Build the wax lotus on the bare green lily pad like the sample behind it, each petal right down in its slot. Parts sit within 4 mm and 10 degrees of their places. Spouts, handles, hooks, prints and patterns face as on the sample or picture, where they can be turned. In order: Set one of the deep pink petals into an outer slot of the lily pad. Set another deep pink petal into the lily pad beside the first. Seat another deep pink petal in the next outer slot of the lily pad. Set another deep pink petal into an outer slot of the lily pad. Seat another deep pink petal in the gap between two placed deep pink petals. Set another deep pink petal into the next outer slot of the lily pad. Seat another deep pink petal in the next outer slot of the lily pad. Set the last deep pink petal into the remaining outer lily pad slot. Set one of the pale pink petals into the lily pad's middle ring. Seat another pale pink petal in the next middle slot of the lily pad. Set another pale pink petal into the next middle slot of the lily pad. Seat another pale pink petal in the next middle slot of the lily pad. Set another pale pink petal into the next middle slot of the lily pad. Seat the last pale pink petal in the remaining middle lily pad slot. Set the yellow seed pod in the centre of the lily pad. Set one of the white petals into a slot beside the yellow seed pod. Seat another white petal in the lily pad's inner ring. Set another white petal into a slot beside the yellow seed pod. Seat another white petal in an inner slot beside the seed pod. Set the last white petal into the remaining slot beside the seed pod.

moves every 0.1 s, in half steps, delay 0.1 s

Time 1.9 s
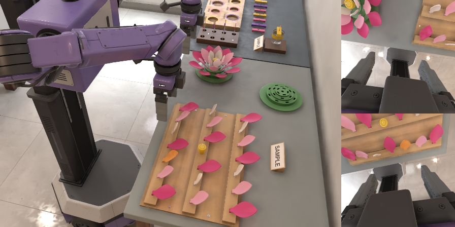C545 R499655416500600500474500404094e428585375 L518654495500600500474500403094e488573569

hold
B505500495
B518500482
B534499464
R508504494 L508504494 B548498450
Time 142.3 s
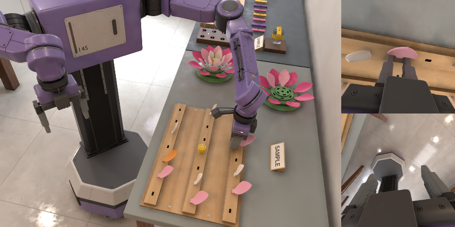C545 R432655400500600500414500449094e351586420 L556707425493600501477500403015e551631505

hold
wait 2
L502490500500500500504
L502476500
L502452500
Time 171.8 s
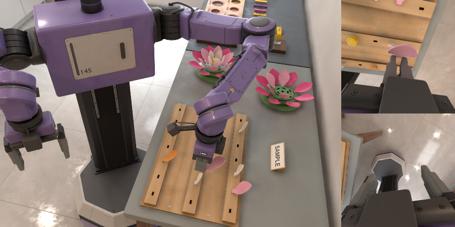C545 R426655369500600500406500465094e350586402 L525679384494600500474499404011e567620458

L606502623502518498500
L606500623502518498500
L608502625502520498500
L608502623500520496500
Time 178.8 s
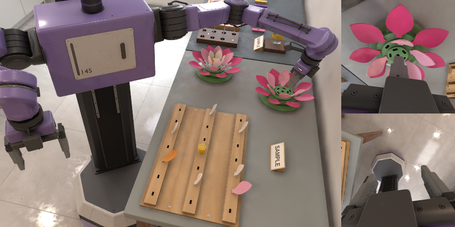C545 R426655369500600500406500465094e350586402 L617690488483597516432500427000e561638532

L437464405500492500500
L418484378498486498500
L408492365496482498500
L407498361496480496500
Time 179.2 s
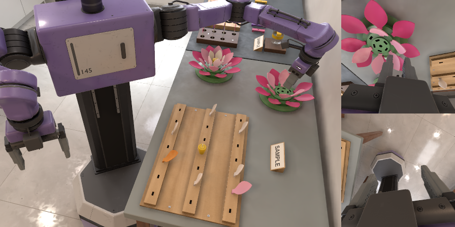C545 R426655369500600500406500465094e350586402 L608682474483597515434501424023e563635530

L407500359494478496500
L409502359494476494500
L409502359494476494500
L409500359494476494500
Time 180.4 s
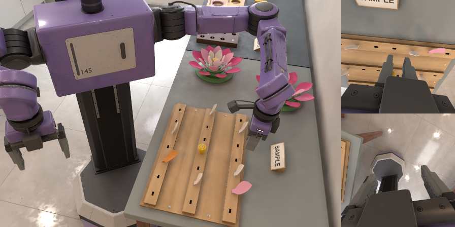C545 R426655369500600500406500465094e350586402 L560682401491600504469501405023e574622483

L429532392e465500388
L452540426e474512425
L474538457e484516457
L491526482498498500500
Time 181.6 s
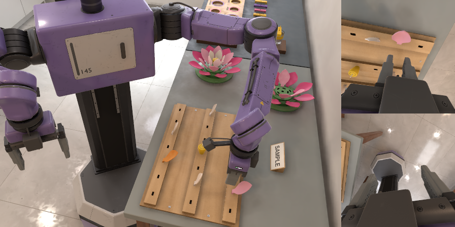C545 R426655369500600500406500465094e350586402 L545691380494600501477500403023e568623460

L500568500
L500568502
L500558500
L500542502e500520496
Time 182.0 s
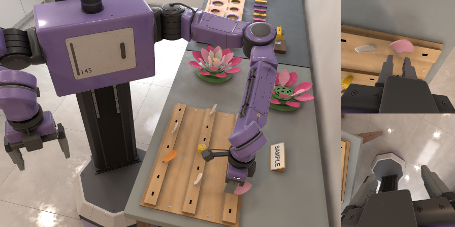C545 R426655369500600500406500465094e350586402 L545703380494600502477500403023e567626458

L500526500e498518498
L500512500
hold
hold
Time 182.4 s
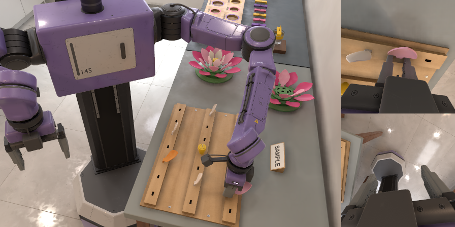C545 R426655369500600500406500465094e350586402 L545707380494600501477500403023e567629458

L500498500500500500484
hold
hold
hold
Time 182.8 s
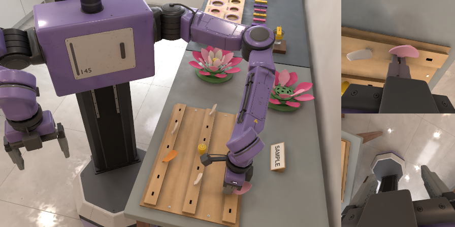C545 R425655369500600500406500465094e350586402 L545707380493600502477500403004e567629458

hold
hold
L500500500500500500500 B500500500
hold
hold
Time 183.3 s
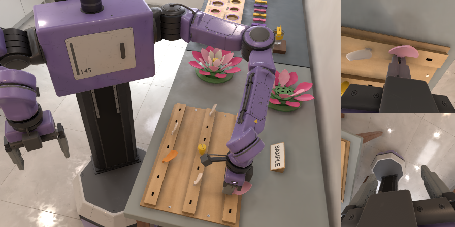C545 R425655369500600500406500465094e350586402 L545707380493600502477500403004e567629458

hold
L502500500500500500514
hold
hold
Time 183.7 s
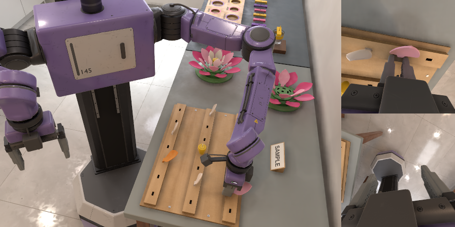C545 R426655369500600500406500465094e350586402 L545707380493600502477500403018e567629458

hold
hold
L502500498
L508500498498500498500
L510500498
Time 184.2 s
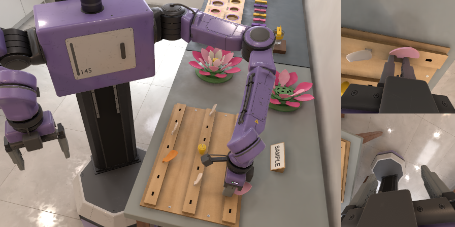C545 R426655369500600500406500465094e350586402 L545707380493600502477500403018e567629458

hold
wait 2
L504500500
L504500500500498500489
hold
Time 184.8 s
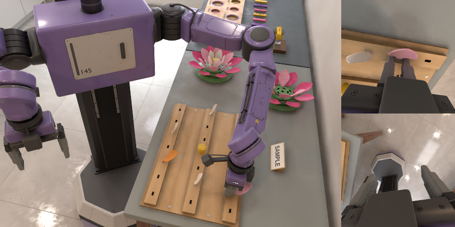C545 R425655369500600500406500465094e350586402 L546707380494600501476500403018e567629458

hold
L510502500500500498500
hold
L510502500500500498496
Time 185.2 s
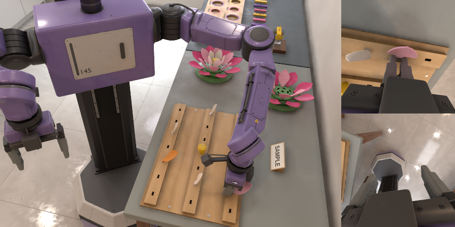C545 R425655369500600500406500465094e350586402 L545707380493600501477499403011e567629458

L510502500500500498504
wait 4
L510490500
L510476500
L510448500
L508418500e504468508
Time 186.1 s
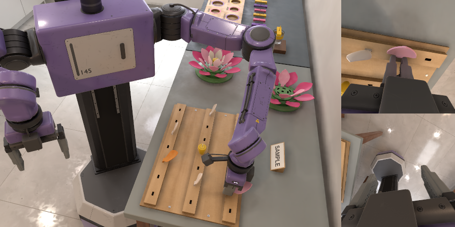C545 R426655368500600500406500465094e350586402 L545706380492600502476500403012e567629458

L508386500e505458516
L504384510e505458518
L522394537502496500500e516462547
L545416572502494500500e526472581
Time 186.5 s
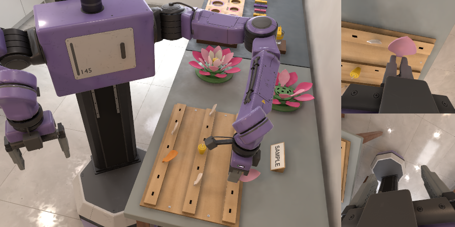C545 R426655369500600500406500465094e350586402 L547688381494600501477499403011e568623461

L569448609502490498500e534494618
L582470630500486498500
L587488640502480498500
L589496642502478498500
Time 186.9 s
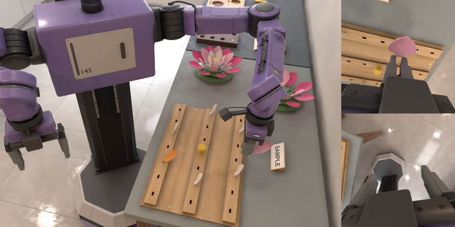C545 R426655369500600500406500465094e350586402 L558678399495600500483499401011e573620478

L587502642502478498500
L587502642502478498500
L587502642502478498500
L589502644502478496500
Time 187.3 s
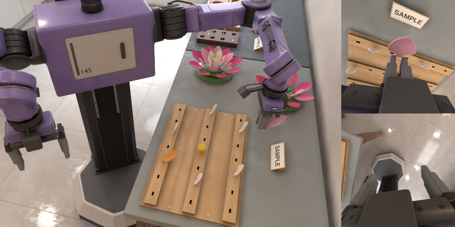C545 R426655369500600500406500465094e350586402 L574678423496600499496499400011e574626504

L589502644502478496500
L589502644502476496500
L589500642502476496500
L589500642502476496500
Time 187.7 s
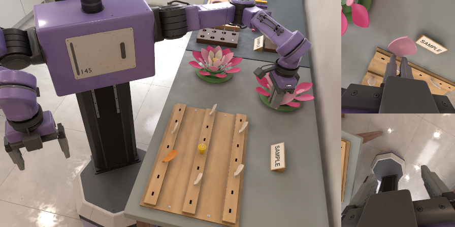C545 R426655369500600500406500465094e350586402 L589678448498600499510499400011e566636525

L591500645504478496500
L591502645504478498500
L589506644502482498500
L585514638502484498500
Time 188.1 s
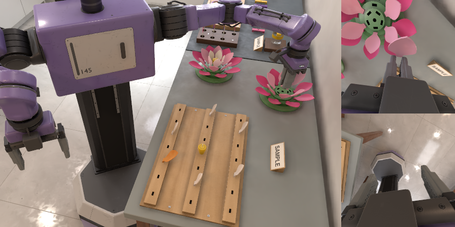C545 R426655369500600500406500465094e350586402 L605678472500600499523500403011e557641537

L572532618502490498500
L556552591502494498500
L533578554e482542503
L517592525e484546499
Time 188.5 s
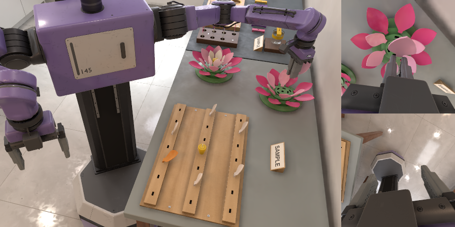C545 R426655369500600500406500465094e350586402 L617684491500600500528500404011e552645541

L506586506
L500564500
L500534500
hold
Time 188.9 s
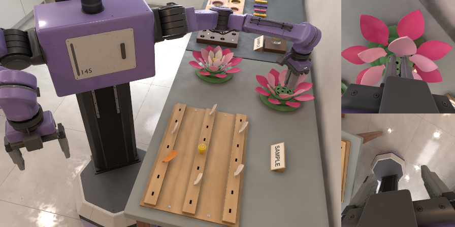C545 R426655369500600500406500465094e350586402 L618698493500600500528500404011e550652541

hold
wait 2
L500502500
L500504500
L500506500
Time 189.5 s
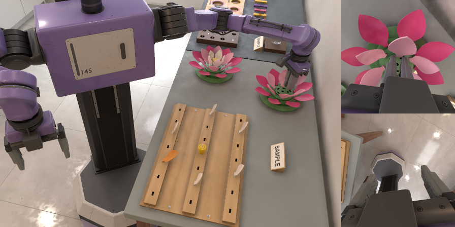C545 R426655369500600500406500465094e350586402 L618699493501600500528500404011e550652541

L500506500
L500506500
hold
L500502500
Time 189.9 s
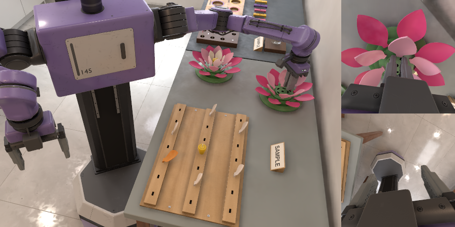C545 R426655369500600500406500465094e350586402 L618700493500600500528500404011e550652541

L500502500
hold
L500502500
hold
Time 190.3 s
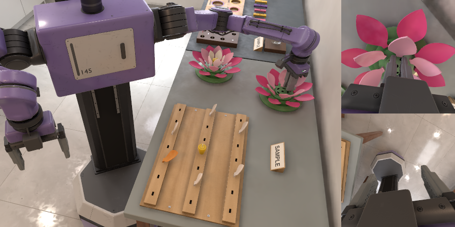C545 R426655369500600500406500465094e350586402 L618700493500600500528500404011e550653541

L500502500
hold
L500502500
L500502500
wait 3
L502502500
hold
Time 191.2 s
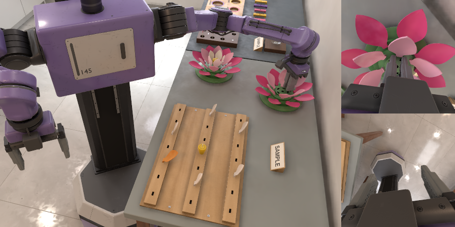C545 R426655369500600500406500465094e350586402 L618701493501600500528500404011e550653541

hold
L502502500
hold
L502504500
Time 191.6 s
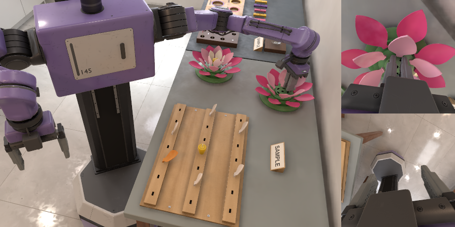C545 R426655369500600500406500465094e350586402 L618701493500600500529500404011e550653541

hold
L500506500
hold
hold
L500506500
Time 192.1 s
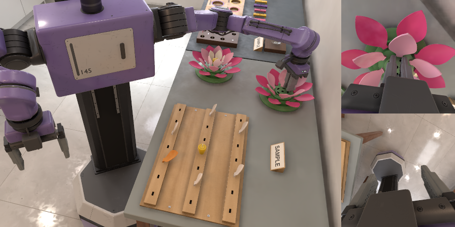C545 R425655369500600500406500465094e350586402 L619701493501600500529500404011e550653541

hold
hold
L500502500
L500498500
L500494500
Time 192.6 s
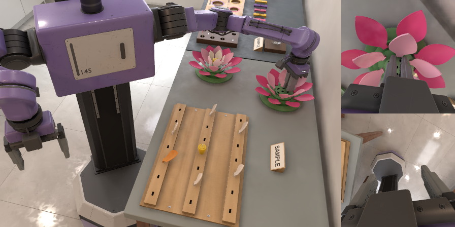C545 R425655369500600500406500465094e350586402 L619701493501600500529500404011e550653541

hold
L500494500
hold
hold
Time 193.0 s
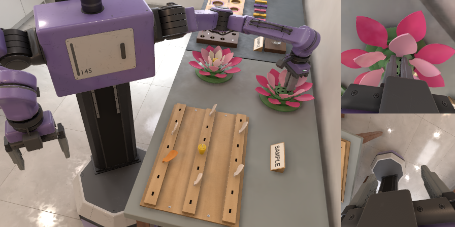C545 R426655369500600500406500465094e350586402 L619700493501600500528500404011e550652541

hold
L502500500
L502500500
L502502500
hold
L500506500
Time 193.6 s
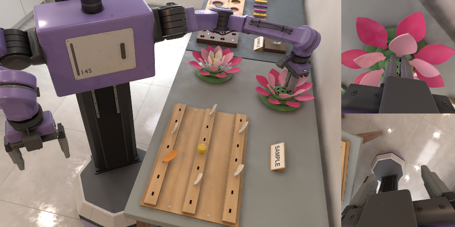C545 R426655369500600500406500465094e350586402 L619700493500600500529500404011e550652541

L500506500
L500508500
L500508500e496510498
L500508500
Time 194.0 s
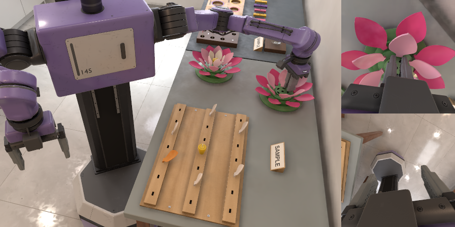C545 R426655369500600500406500465094e350586402 L619701493500600500529500404011e550652541

L500510500
hold
hold
hold
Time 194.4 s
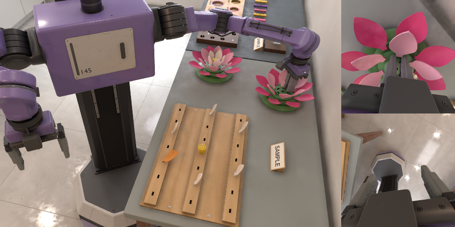C545 R425655369500600500406500465094e350586402 L619702493501600500529500404011e550653540

L500500500
hold
hold
hold
hold
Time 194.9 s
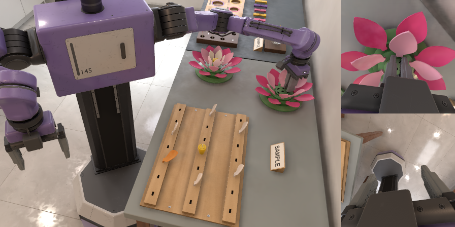C545 R426655369500600500406500465094e350586402 L619702493501600500529500404011e550653540

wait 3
L500500500500500500510
L500500500500500500506
L500498500500500502500
L498492500495500512500
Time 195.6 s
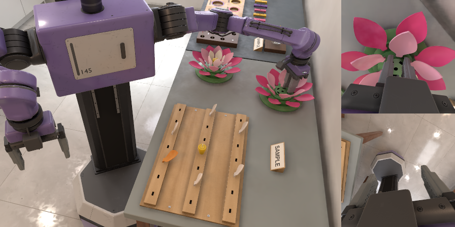C545 R426655369500600500406500465094e350586402 L619702493501600500529500404021e550653540

L496486498493500522500
L496484500488500533500
L498486500488500537500
L502490500491500528500
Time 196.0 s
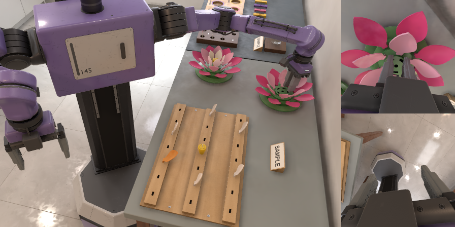C545 R426655369500600500406500465094e350586402 L619700493490599497529500404017e553650539

hold
L500498500
L498498500500500500483
hold
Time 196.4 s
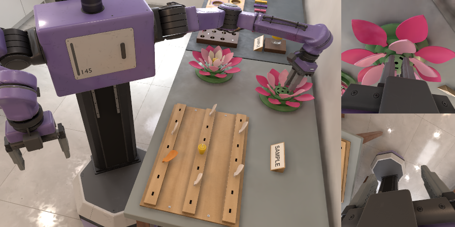C545 R426655369500600500406500465094e350586402 L619699493478597493529499404017e557647536

L500502500
L500510500
L498518500
L498522502e498512498
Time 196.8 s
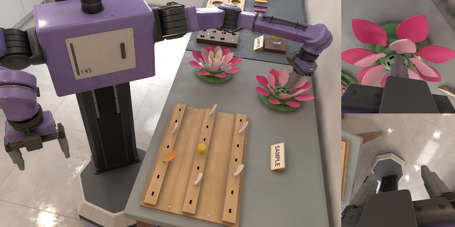C545 R426655369500600500406500465094e350586402 L619699493478597493529499404000e557647536

L498522502e500514496
L500520502
L500516502
hold
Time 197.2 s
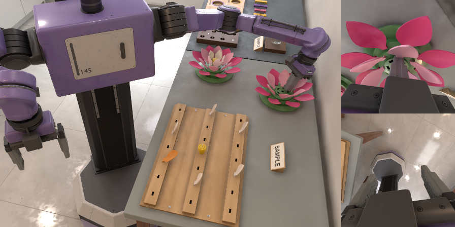C545 R425655369500600500406500465094e350586402 L618703493478597493528500404000e556649535

hold
hold
L500504502
L500496502
L500488502
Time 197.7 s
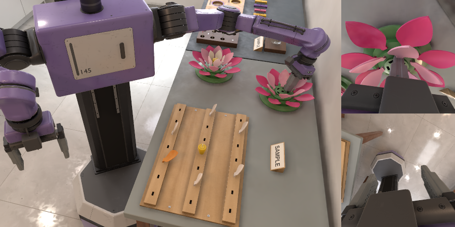C545 R425655369500600500406500465094e350586402 L618703493478597493528499404000e556649535

L502478502500498500524
L504474502
L504476500500500500500
L504484500
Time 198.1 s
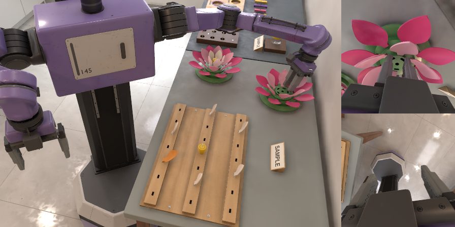C545 R426655369500600500406500465094e350586402 L619699493478597493529499404024e556648536

L502490500
hold
hold
hold
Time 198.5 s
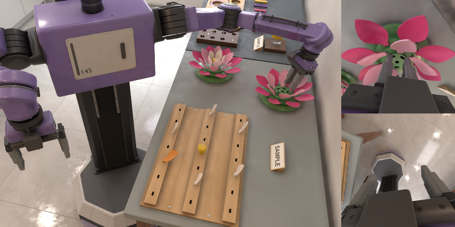C545 R426655369500600500406500465094e350586402 L619698493478597493529499404024e557647536

hold
L502502498500500500476
L502506498
L502506498
L502506500
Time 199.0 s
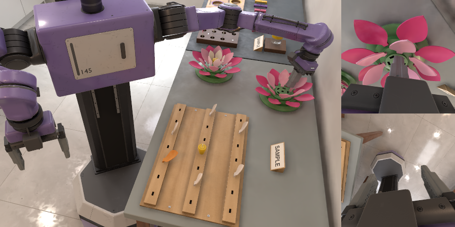C545 R426655369500600500406500465094e350586402 L619698493478597493529499404000e557647536

L500506500
L500506500
L500508500
L500510500
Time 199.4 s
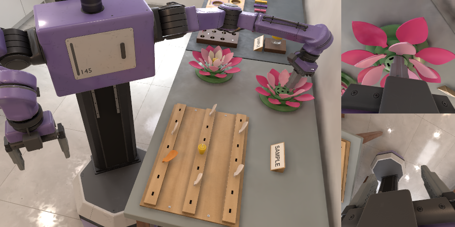C545 R426655369500600500406500465094e350586402 L619699493477597493529499404000e557647535

L498510500
L498510500
L498512502
L498516502e498512498
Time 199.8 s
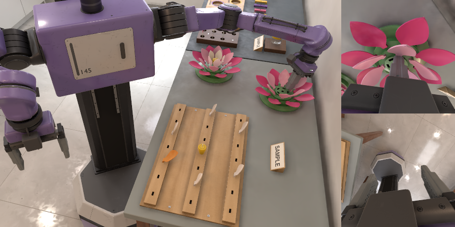C545 R425655369500600500406500465094e350586402 L619700493478597493529499404000e557647535

L498518502
L498522502
L500520502
L500518502
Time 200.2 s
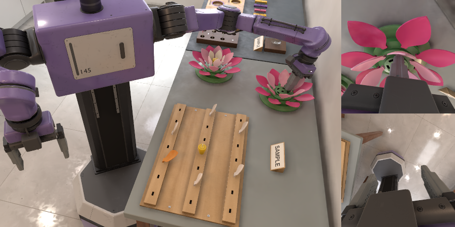C545 R425655369500600500406500465094e350586402 L618702493478597493529499404000e556649535

L502512502
hold
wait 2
L502496502
L502478502
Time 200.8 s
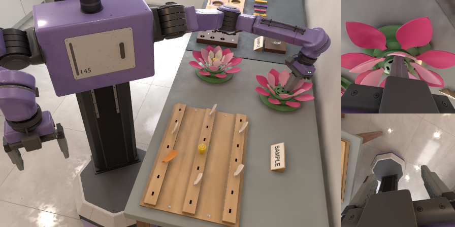C545 R425655369500600500406500465094e350586402 L618703493478597493529499404000e556649535

L502440502
L498404498e508468504
L489372483e512456503
L480362463500500500540e516450497
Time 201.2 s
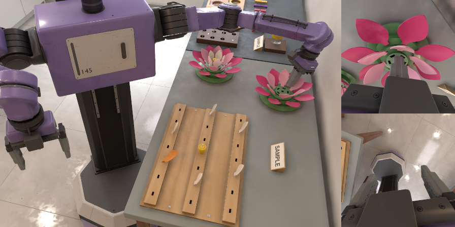C545 R426655369500600500406500465094e350586402 L619695493478597492529499404000e557646536

L463378430
L449404399
L432436375
L422456364502504502500
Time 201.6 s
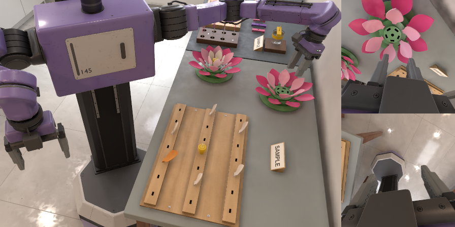C545 R426655369500600500406500465094e350586402 L614673483478597492529499404040e559638536

L414476364500518502500
L412488372500540500500
L417496392500570498500
L428498412500596496500
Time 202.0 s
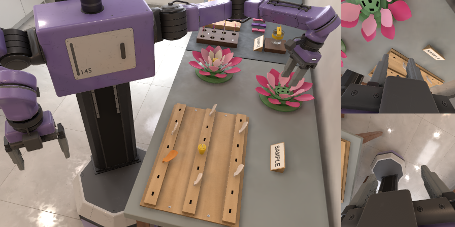C545 R426655369500600500406500465094e350586402 L600667460477597495520500402040e564633529

L439500435500612496500
L448500449498618496500
L456500460498618498500
L462500464496618498500
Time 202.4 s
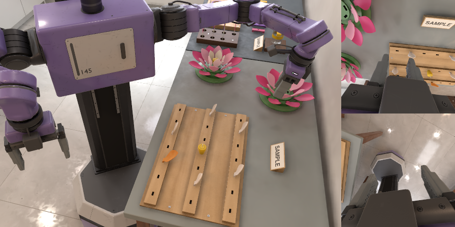C545 R426655369500600500406500465094e350586402 L588667447481598509459501409040e569630519

L464500466496620498500
L463500468496620498500
L463500470496620498500
L463500470496618500500
